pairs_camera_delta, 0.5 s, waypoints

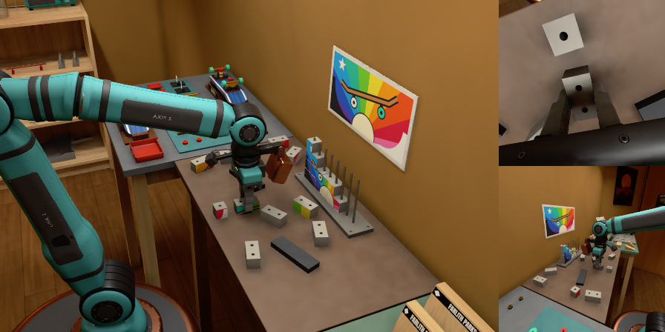R -8 92 1310, 0 84 53, -29 -51 81, 29. Camera 801, 0 -85 -53

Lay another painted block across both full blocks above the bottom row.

position x=+31 y=-43 z=-18 rotation rx=+0.0 ry=+14.0 rz=+8.8 grip=-29
